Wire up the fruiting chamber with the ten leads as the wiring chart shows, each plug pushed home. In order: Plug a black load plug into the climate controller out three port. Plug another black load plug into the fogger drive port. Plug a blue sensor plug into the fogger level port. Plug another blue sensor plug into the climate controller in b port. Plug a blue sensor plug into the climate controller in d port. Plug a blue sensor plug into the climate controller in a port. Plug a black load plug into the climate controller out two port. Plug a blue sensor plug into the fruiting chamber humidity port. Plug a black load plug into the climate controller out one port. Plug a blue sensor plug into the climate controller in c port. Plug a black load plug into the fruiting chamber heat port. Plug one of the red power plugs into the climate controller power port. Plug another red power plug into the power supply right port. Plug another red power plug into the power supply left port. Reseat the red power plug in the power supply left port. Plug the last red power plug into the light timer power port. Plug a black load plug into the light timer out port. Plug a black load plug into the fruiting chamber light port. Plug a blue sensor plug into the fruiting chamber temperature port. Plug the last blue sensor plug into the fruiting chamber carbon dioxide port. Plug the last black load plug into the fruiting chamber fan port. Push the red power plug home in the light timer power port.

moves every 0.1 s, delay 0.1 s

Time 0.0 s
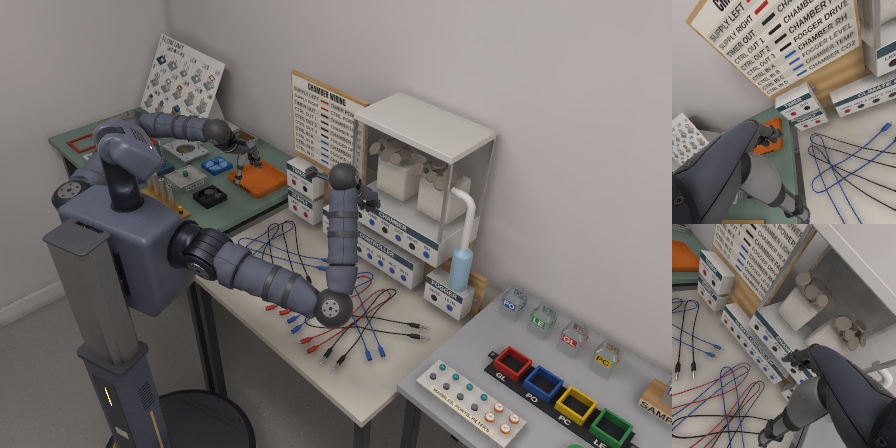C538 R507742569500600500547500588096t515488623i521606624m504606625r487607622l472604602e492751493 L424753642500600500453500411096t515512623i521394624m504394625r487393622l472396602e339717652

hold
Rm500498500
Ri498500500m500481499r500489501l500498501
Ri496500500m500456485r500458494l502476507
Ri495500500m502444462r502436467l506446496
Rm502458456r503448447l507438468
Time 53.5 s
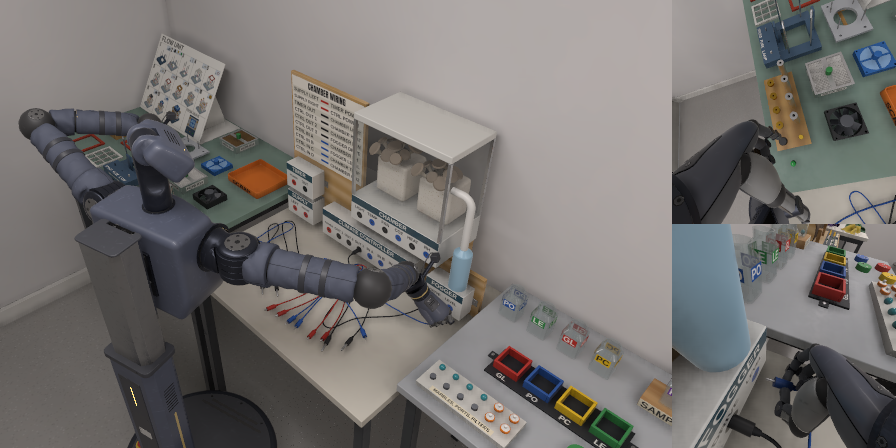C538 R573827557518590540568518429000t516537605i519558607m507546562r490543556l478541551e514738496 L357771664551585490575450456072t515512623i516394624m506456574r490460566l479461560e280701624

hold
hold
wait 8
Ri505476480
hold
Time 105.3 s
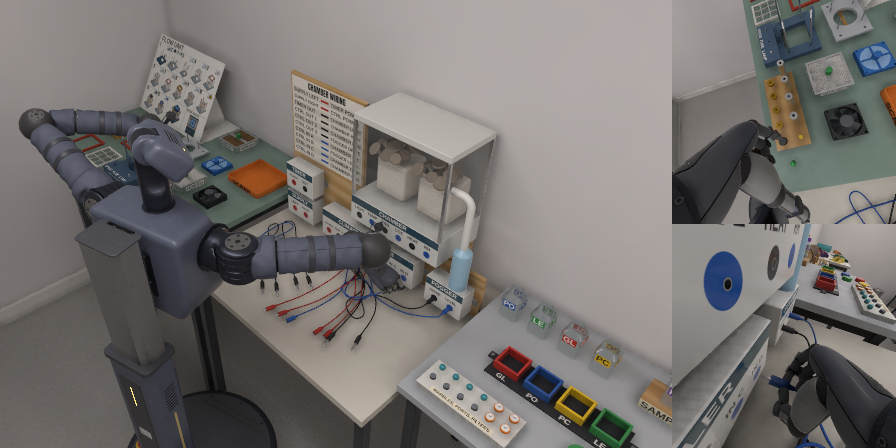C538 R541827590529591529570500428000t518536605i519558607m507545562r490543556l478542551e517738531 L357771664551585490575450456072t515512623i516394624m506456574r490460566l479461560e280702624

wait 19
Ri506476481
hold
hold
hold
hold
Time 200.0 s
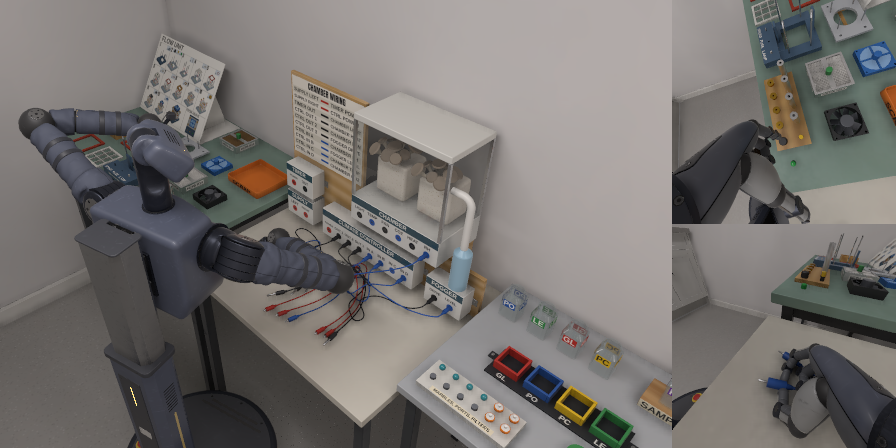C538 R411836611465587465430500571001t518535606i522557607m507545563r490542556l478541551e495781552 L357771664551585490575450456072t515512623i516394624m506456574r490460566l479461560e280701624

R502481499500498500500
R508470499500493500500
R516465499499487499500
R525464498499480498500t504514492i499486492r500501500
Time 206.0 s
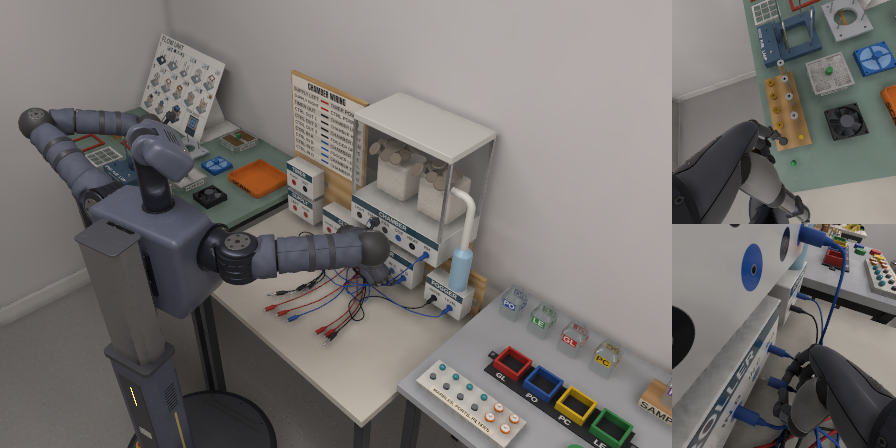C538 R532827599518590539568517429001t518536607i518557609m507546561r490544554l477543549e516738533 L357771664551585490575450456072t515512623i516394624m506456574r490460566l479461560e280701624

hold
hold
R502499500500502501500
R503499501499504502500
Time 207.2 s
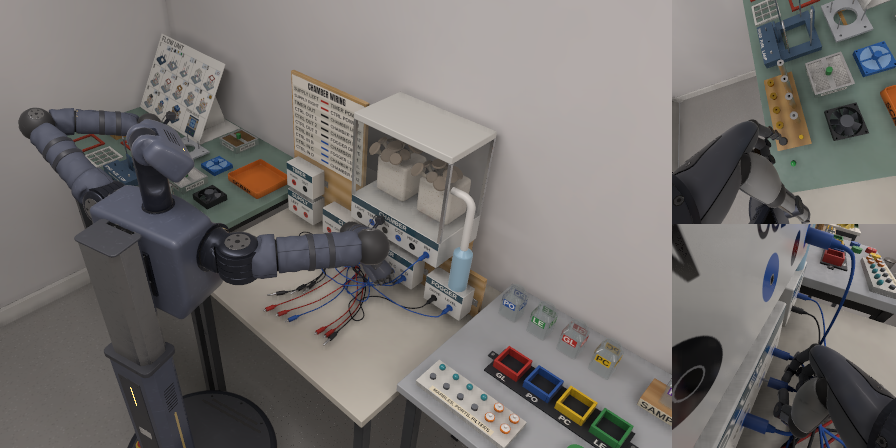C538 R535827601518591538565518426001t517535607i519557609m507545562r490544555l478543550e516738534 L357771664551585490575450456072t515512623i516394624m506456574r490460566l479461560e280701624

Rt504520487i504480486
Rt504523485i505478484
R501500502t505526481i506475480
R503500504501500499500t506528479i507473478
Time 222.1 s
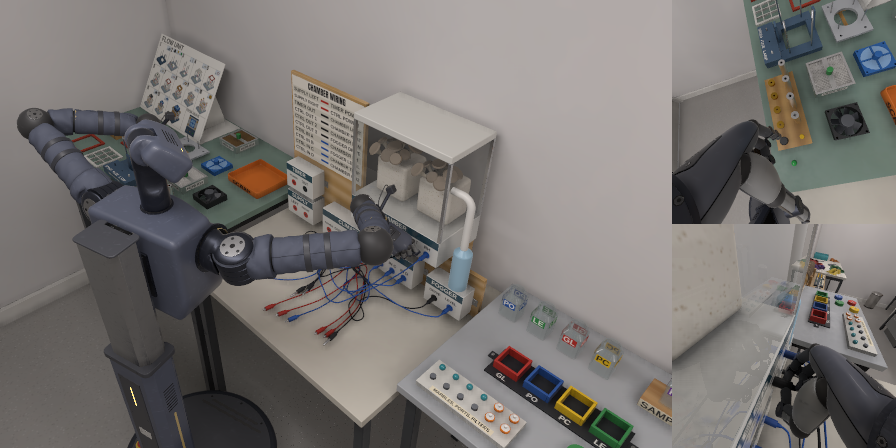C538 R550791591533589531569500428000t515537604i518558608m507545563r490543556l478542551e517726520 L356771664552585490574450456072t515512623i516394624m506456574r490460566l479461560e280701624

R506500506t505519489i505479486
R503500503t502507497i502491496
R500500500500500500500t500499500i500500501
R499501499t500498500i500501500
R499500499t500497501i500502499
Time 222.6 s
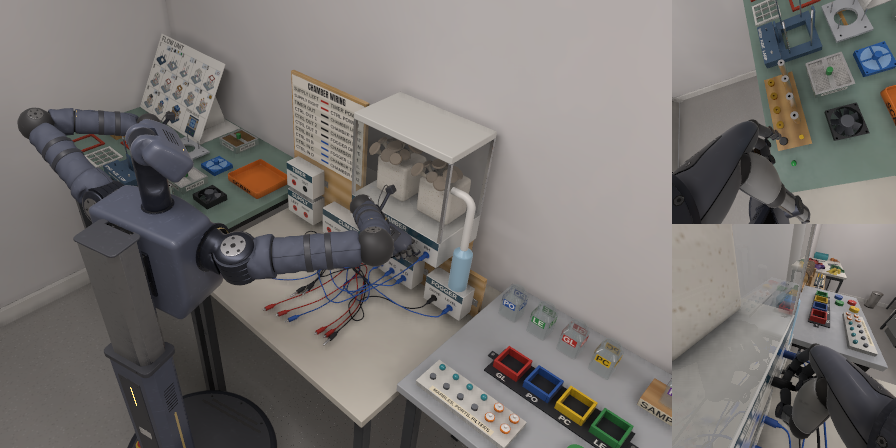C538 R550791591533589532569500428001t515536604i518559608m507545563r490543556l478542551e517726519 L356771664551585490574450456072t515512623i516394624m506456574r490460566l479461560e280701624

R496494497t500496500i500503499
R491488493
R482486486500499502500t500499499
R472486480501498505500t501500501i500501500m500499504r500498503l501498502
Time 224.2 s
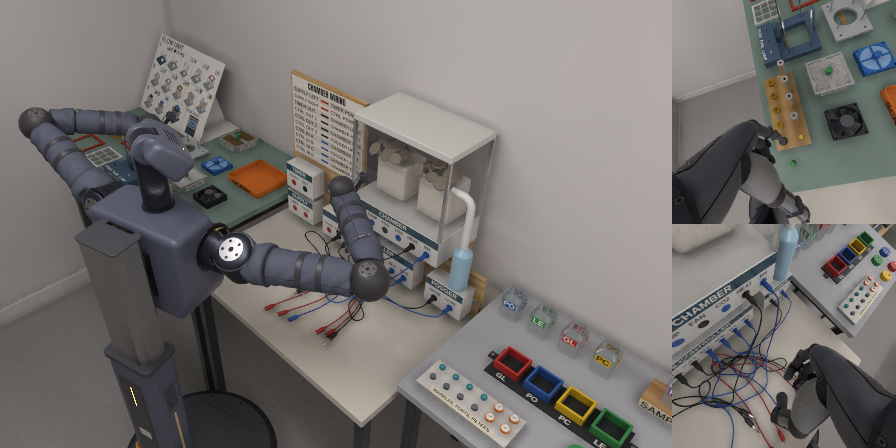C538 R503771577467586540575550456009t518530606i518564608m507543574r490541565l479540559e513728491 L357771664551585490575450456072t515512623i516394624m506456574r490460566l479461560e280701624

hold
B500500493
B500500480
L501500500 B500500464
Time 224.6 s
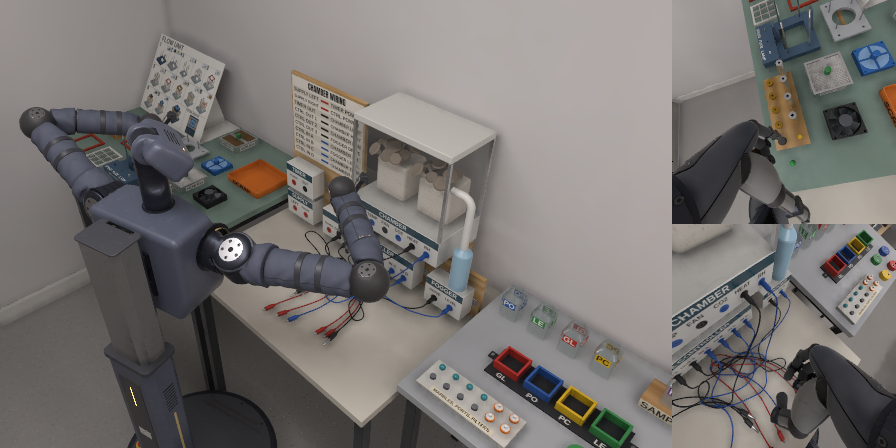C538 R503771577467585540574550455009t518530606i518564608m507543574r490540566l478539560e512728491 L357771664551585490574450456072t515512623i516394624m506456574r490460566l479461560e281701624

B500500451
R502501498 B500500441
R501500498 B500500433
L501500500 B500500429
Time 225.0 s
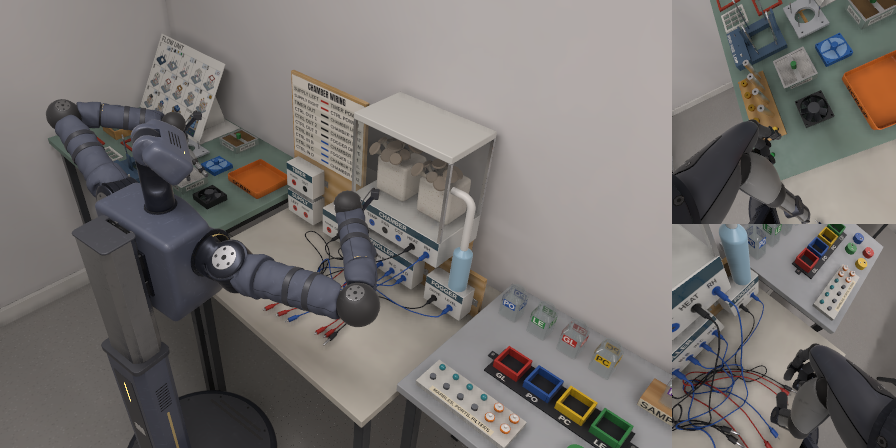C538 R509771555474585545566550444009t518530606i518564608m507543574r490540566l478539560e505728472 L379771666549585482566450444072t515512623i516394624m506456574r490460566l479461560e294701637

B500500427
B500500428
B500500432
B500500440
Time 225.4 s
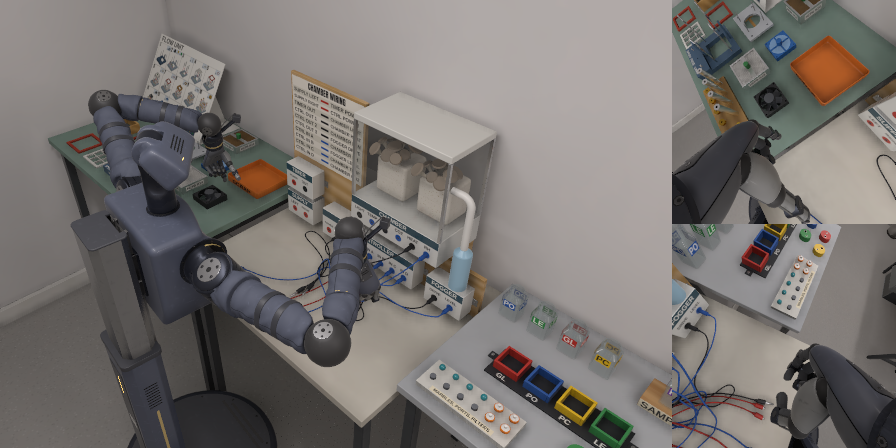C538 R511771526484585549552550431009t518530606i518564608m507543574r490540566l478539560e489728446 L409771662544585471552450431072t515512623i516394624m506456574r490460566l479461560e320700652

B500500449
B500500461
L498500501 B500500475
R500500502 B500500490
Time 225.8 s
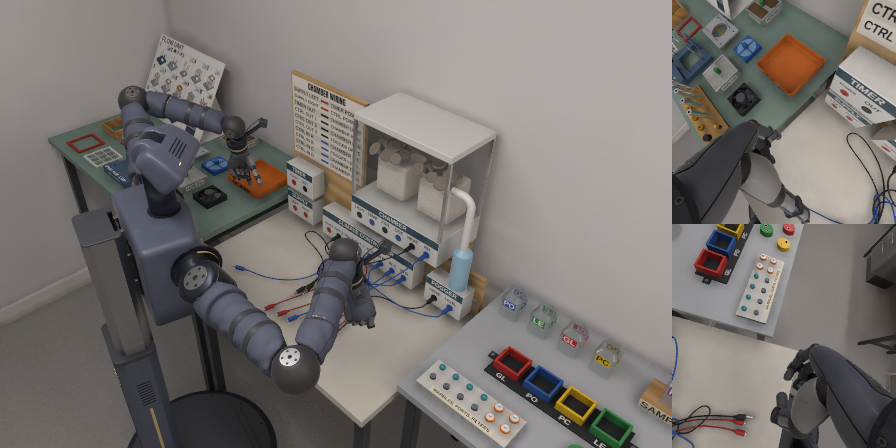C538 R508771507491585551542550424009t518530606i518564608m507543574r490540566l478539560e474728429 L427771656539585465542450424072t515512623i516394624m506456574r490460566l479461560e339700660

L498500501
hold
hold
hold
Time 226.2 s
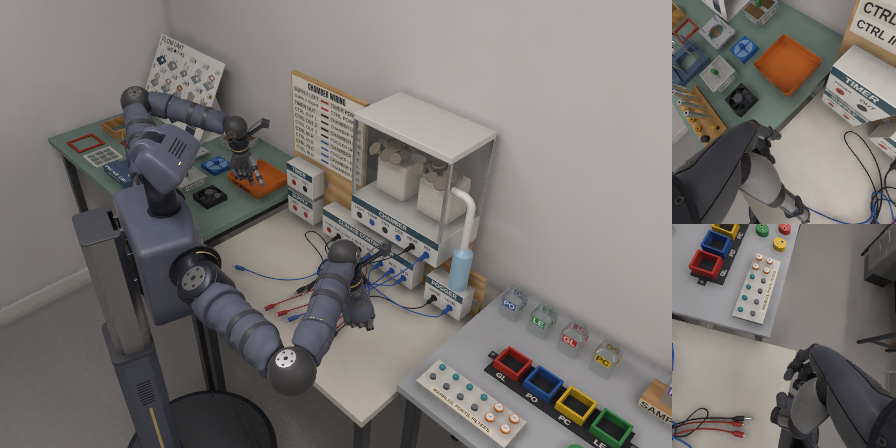C538 R508771507492585551541550424009t518530606i518564608m507543574r490540566l478539560e473728428 L428771657539585465541450424072t515512623i516394624m506456574r490460566l479461560e341701661

hold
L499502501499497500500t500493502i500507502
L498505503498494499500t500488501i500511501
L498508505496492498500t500489501i500512501
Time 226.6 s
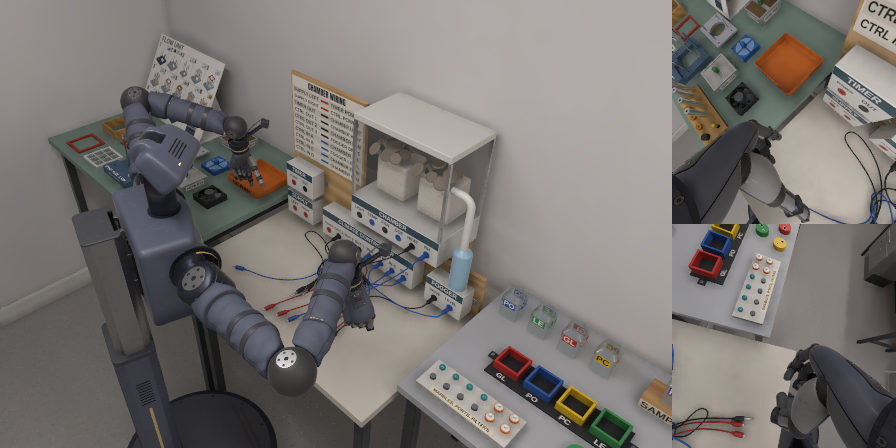C538 R508771507492585551541550424009t518530606i518564608m507543574r490540566l478539560e473728428 L427772657540585465544449426067t515509624i516398625m506456574r490460566l479461560e341701661

L498508505495491498500t500490499i500512495
L499505503496494499500t500491495i500512488
Lt500489488i501513483
L500500500t501488484i501510487
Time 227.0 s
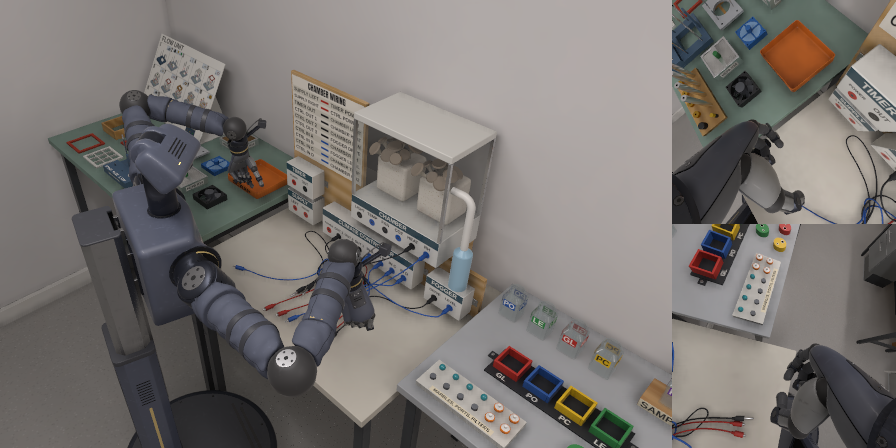C538 R508771507492585551541550424009t518530606i518564608m507543574r490540566l478539560e473728428 L427774658545582465549444433043t515494622i516417617m506456574r490460566l479461560e339705662

Lt501490487i501510494
Lt501488492i501510498
Lt501490497i501511500
Lt501488499i500505500
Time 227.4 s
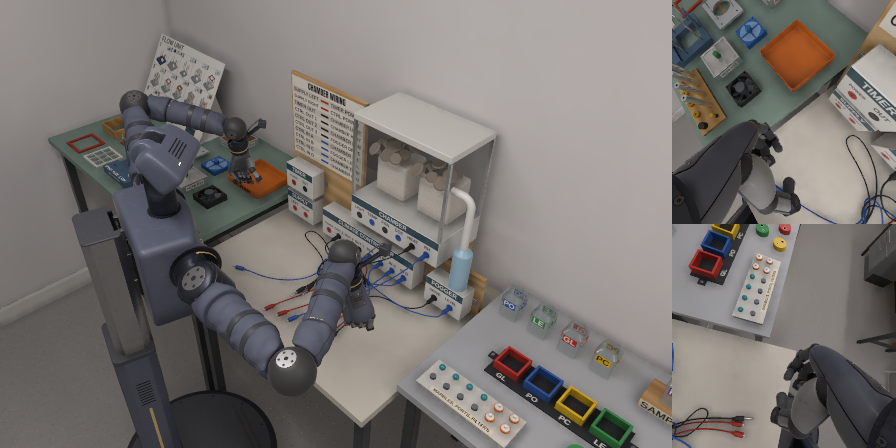C538 R508771507492585551541550424009t518530606i518564608m507543574r490540566l478539560e473728428 L427774658545582465549444433022t517480607i517430608m506456574r490460566l479461560e339705662

Li500504500
L500500500500499499500t500499498i501506497m500500499r500500499l500500499
L499502501498496499500t499504500i500502500m500500501r500500499l500500501
L498504502496492498500t500501500r499500500l500500501
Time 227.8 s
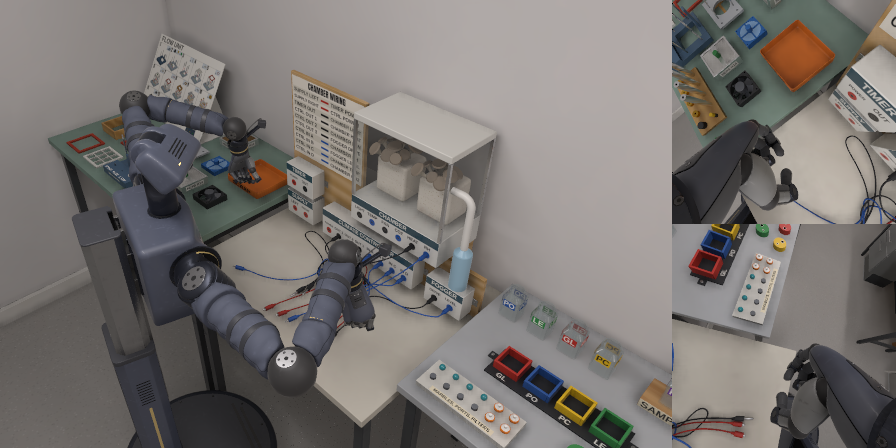C538 R508771507492585551541550424009t518530606i518564608m507543574r490540566l478539560e473728428 L427774658546581465550443434010t517472606i518437607m506456573r490460566l479461559e339705662

L497506503495489497500t500498501m500500501r500500501e493508500
L497507504493486496500i500501500e492510500
L497509504491482496500t501490496i502511495m500500498r500500498l500500498e491513501
L498512503489478496500t500499500i500501500m500501500r500500499l500500499e490518502
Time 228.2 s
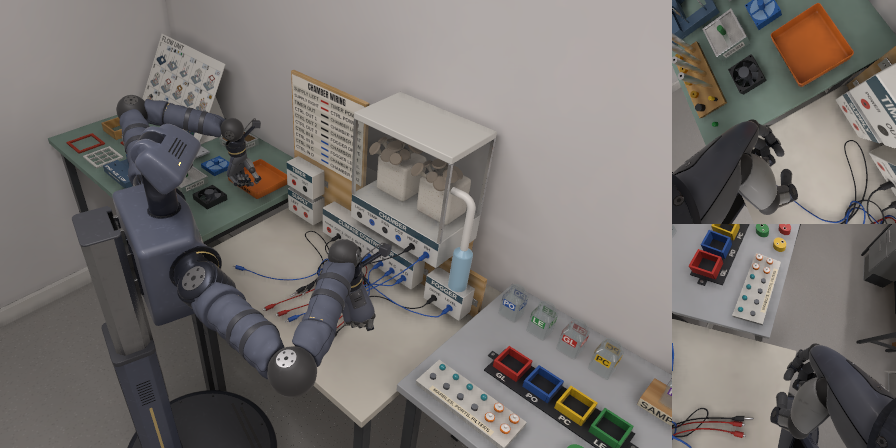C538 R508771507492585551541550424009t518530606i518564608m507543574r490540566l478539560e473728428 L426777660556576467558435450010t517471606i518436608m506456574r490460566l479461560e336709662

L499516502486475496500i500498501e490522502
L499518501484473496500m500500501r500500501e491526502
L501521498482472496500e491528502
L504523495480470497500e493529502
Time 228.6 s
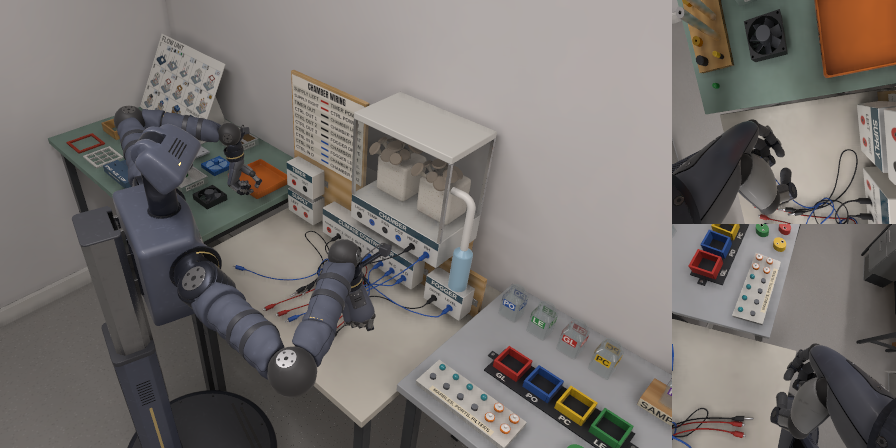C538 R508771507492585551541550424009t518530606i518564608m507543574r490540566l478539560e473728428 L426784661572566477565425490008t517470606i518437608m506457574r490460566l478461559e331718663

L506525490477469499500e498535503
L510527485475469501500e501536504
L514528479474470503500e507537504
L516529473472471506500e511537504
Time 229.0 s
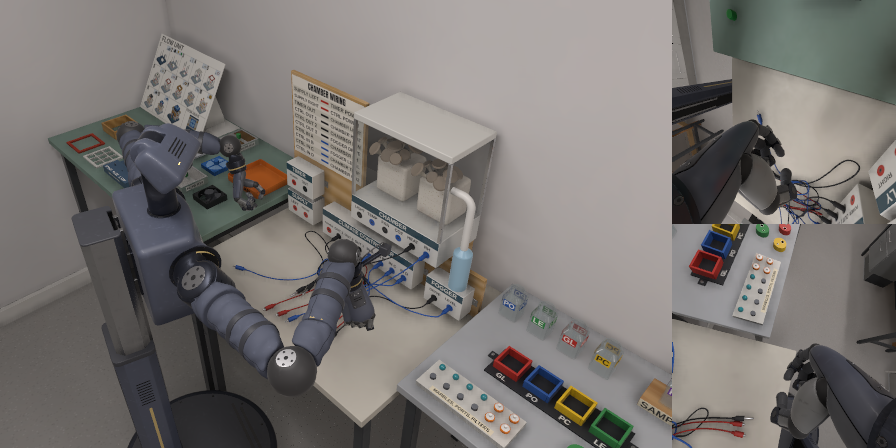C538 R508771507492585551541550424009t518530606i518564608m507543574r490540566l478539560e473727428 L430795656580559491557431545009t517470607i518437608m506457574r490460566l478461559e330732664

L520527468471472509500e516537504
L523524462471474512500e523536504
L524523455471477515500e527533504
L525520451471480517500e533526505
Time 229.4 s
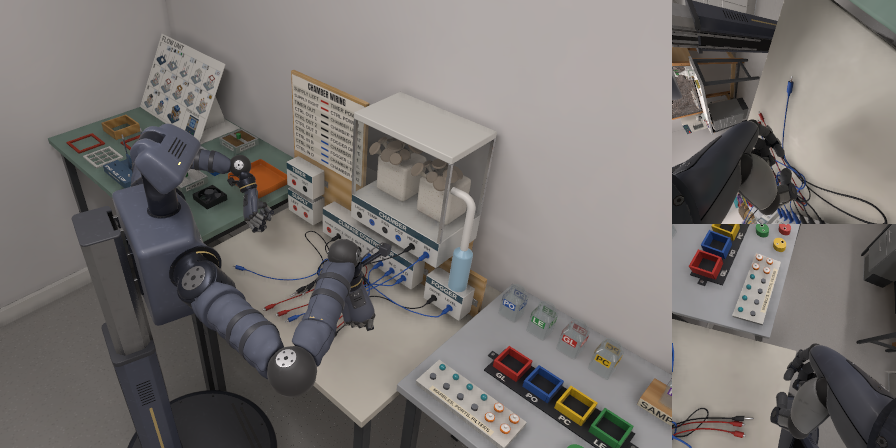C538 R508771507492585551541550424009t518530606i518564608m507543574r490540566l478539560e473728428 L439807641573568495536468587009t517470607i518437608m506457574r490460566l478461559e337749666

L524516448473482520500e537523504
L522512446475484523500e539519503
L519510445478487525500e543515502
L516508446481489526500e545509501
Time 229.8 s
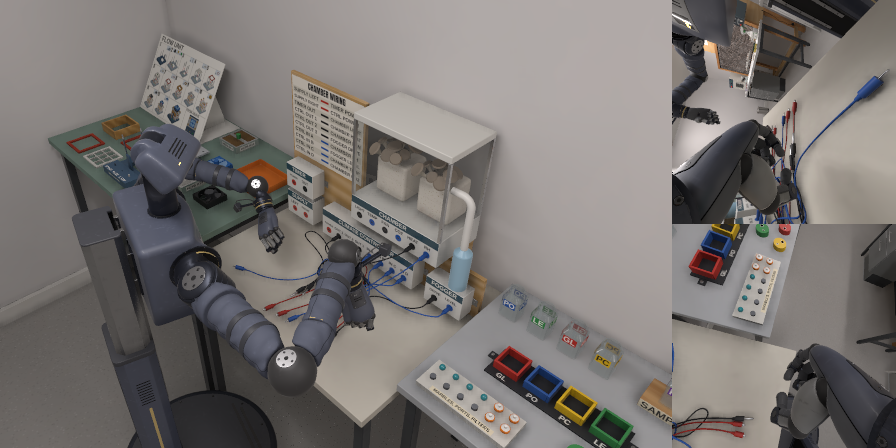C538 R508771507492586551541550424009t518530606i518564608m507543574r490540566l478539560e473728428 L449814618551584481514514598009t517470607i518437608m506457574r490460566l478461559e353760668

L512507449485490527500e545503500
L508506453489491528500e546499498
L505505458492492528500e544495497
L502505464495492527500e542490496
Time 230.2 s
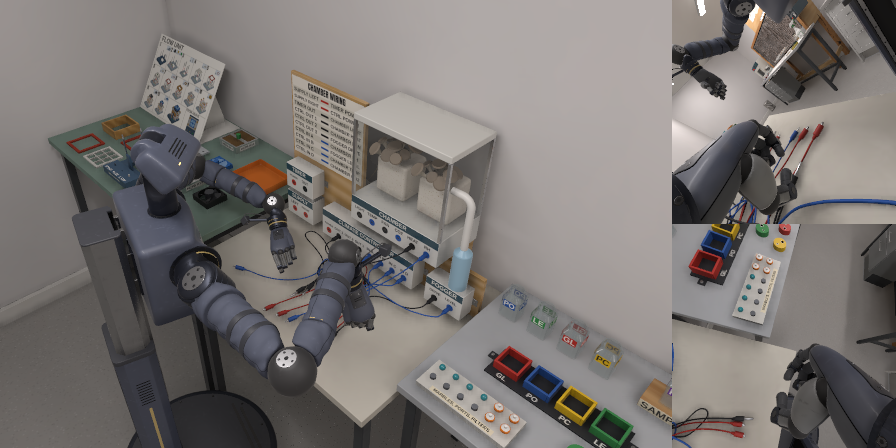C538 R508771507492586551541550424009t518530606i518564608m507543574r490540566l478539560e473728428 L452817596517593468489534593009t517470607i518437608m506457574r490460566l478461559e374762668

L501506470498492525500e539487495
L499506475500493524500e537485494
L498507481502493522500e534484493
L499507487504492520500e529483493
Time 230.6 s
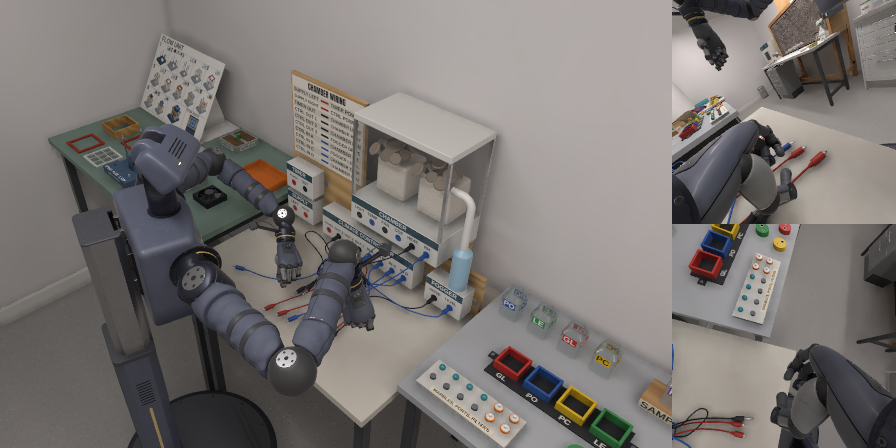C538 R508771507492586551541550424009t518530606i518564608m507543574r490540566l478539560e473728428 L451820583485593466467528590009t517470607i518437608m506457574r490460566l478461559e391757665

L499506491505492518500e525483493
L499506494506493515500e522484493
L499505496506494512500e518486494
L499504498505495510500e514487495
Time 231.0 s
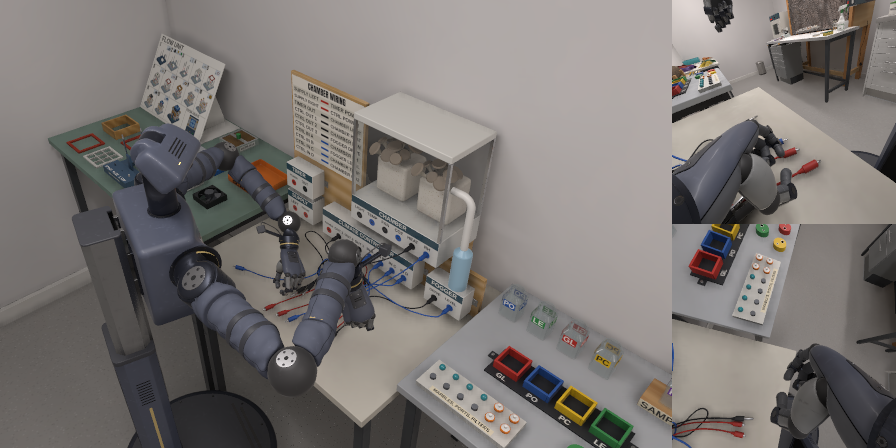C538 R508771507492585551541550424009t518530606i518564608m507543574r490540566l478539560e473728428 L450823580467589470453513587009t517470607i518437608m506457574r490460566l478461559e403749662

L499503500504496508500e512489495
L500503501503497505500
L500502501502498502500
hold
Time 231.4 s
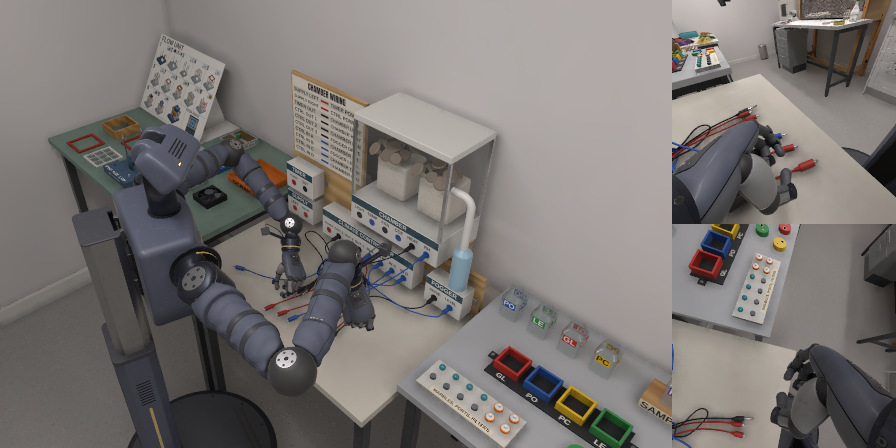C538 R508771507492585551541550424009t518530606i518564608m507543574r490540566l478539560e473728428 L450824579458587473446500584009t517470607i518437608m506457574r490460566l478461559e408745660

L500500500500500500500
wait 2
L494504496
L487510492500499500500
L484515490
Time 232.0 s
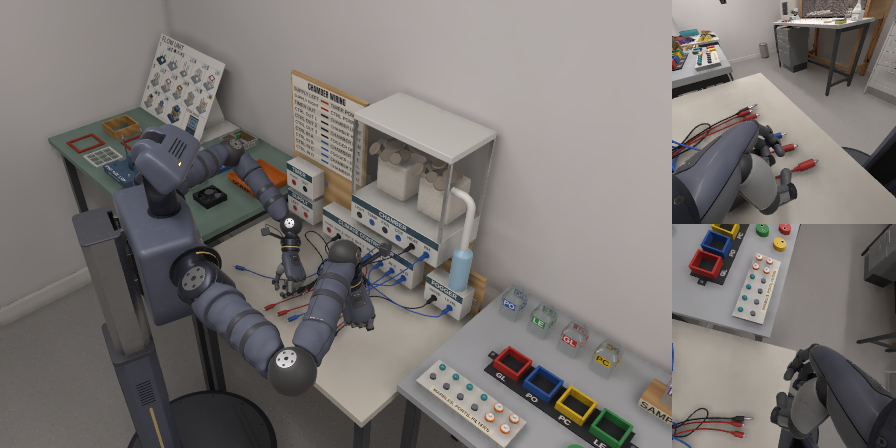C538 R508771507492585551541550424009t518530606i518564608m507543574r490540566l478539560e473728428 L450825579458587473446500584009t517470607i518437608m506457574r490460566l478461559e408745660

L485517490500498500500
L490518493
L495517496
L498514498
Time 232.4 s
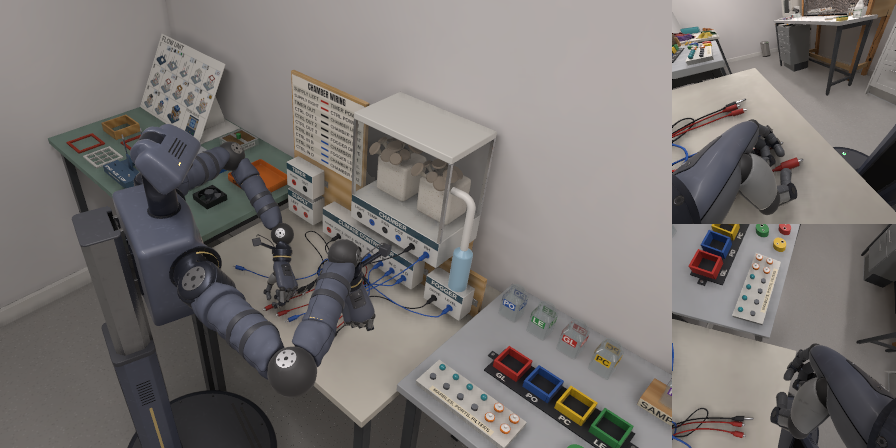C538 R508771507492585551541550424009t518530606i518564608m507543574r490540566l478539560e473728428 L443832575458587472444500583009t517470607i518437608m506457574r490460566l478461559e408748660

L499509499
L499504500
hold
Lt500496500i500504500
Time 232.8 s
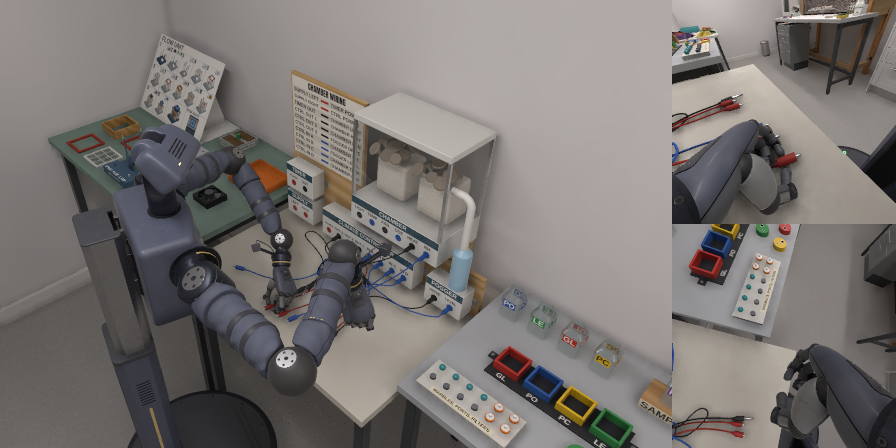C538 R508771507492585551541550424009t518530606i518564608m507543574r490540566l478539560e473728428 L443836574459587472444500583009t518470606i518437608m506457574r490460566l478461559e409751659

Lt500495500i500505500
Li500505500
Li501505500
L500502501t500498498i501505498
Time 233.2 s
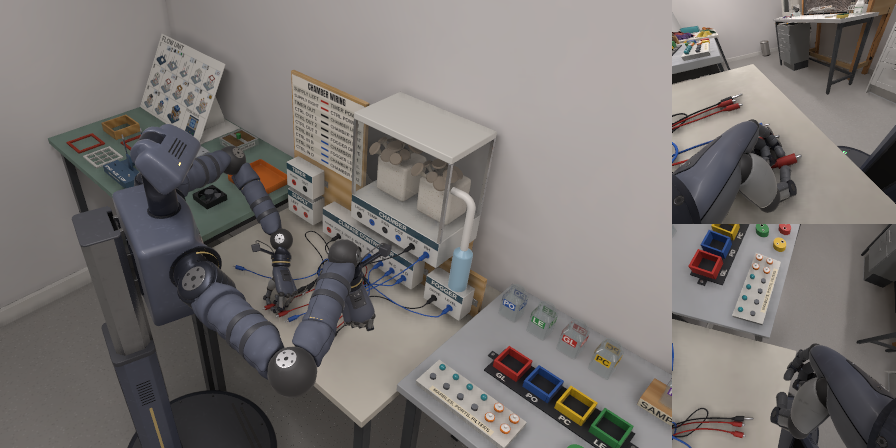C538 R508771507492585551541550424009t518530606i518564608m507543574r490540566l478539560e473728428 L443836574459587472444500583003t518467606i518440608m506457574r490460566l478461559e409751659

Lt501487492i503514491m500500497r500499498l501500498
Lt503477485i505521484r500500497
Lt503475483i505523482m500500497l501500497
Lt504474483i506524483m500500497r500500497
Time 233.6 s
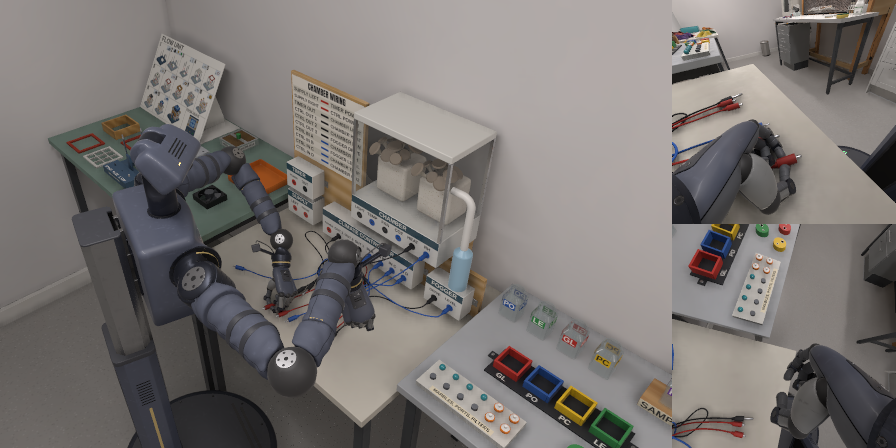C538 R508771507492585551541550424009t518530606i518564608m507543574r490540566l478539560e473728428 L443836574459587472444500583001t518465605i519443606m506456572r490459564l479461558e409751659

Lm500500497r500500497l501500498
Lm500500497l500500498
Lm500500497r500500497l500500498
hold
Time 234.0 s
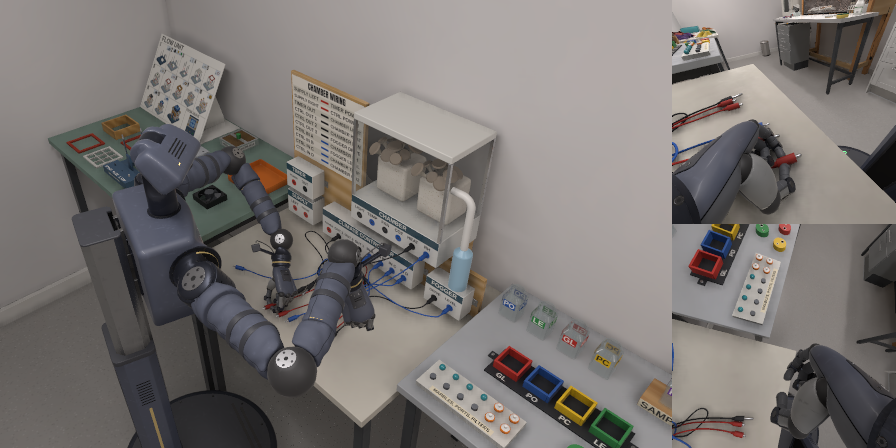C538 R508771507492585551541550424009t518530606i518564608m507543574r490540566l478539560e473728428 L443836574459587472444500583000t518464605i519443607m506456568r490460561l479461555e409751659

L500499500m500500497r500499497l500499498
L500491500
L502481500500502500500t503476484i505523483m500500497r500499498l500499498
L509470500501507500500t502480487i504520487m500499497r500499498l500499498
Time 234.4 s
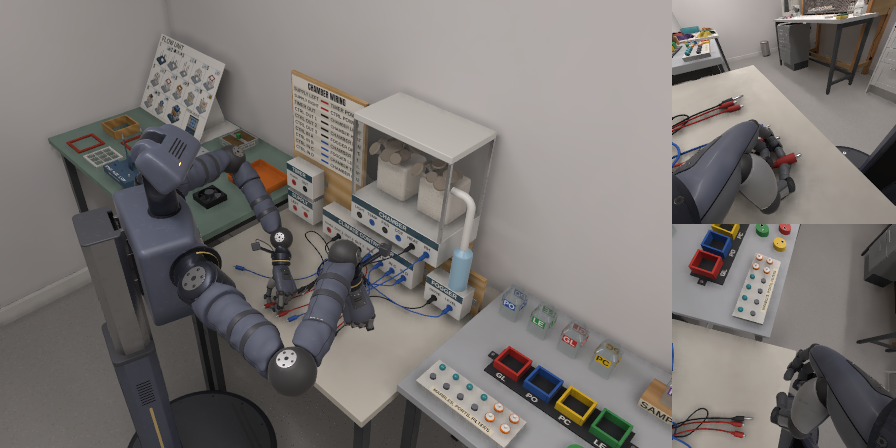C538 R508771507492585551541550424009t518530606i518564608m507543574r490540566l478539560e473728428 L443835574459587472444500583000t518464605i519443607m507456565r490459558l479460553e409750659

L517462500501513500500t502484490i504517490r500499497l500499498
L524460502504519502500t501488493i502513493m500499498
L525463505508524503500t502486492i503515491m500499499r499499499l500499499
L522468509513526503500r499498500
